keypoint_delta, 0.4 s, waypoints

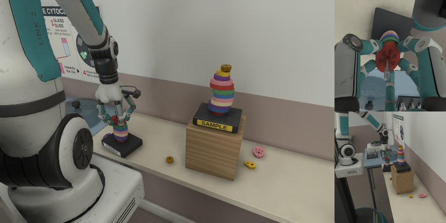R -195 395 615, 0 100 2, -97 0 -24, 46, tips 0 -35 146, 31 -10 146, 13 18 146, -21 28 146, -33 -11 147. Camera 523, -2 51 86, 100 3 0

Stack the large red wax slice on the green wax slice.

R500483500510501503492501498t500494500i505498500m503505500r496505500l495499500
